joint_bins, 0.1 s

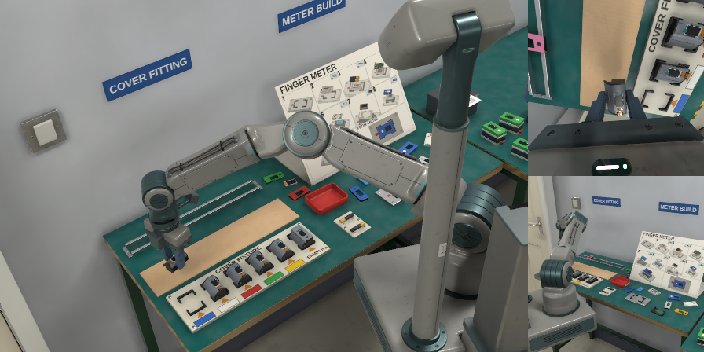R joints -48 67 46 59 -45 70 -39, 310 627 68, 1 0 -100, -78 -63 -1, 34. Torso joints 530. Base. Camera -796 545 1174, 77 -11 -63, -21 -98 -8

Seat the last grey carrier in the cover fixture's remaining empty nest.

129 127 132 135 125 128 105 55 128 128 128 128
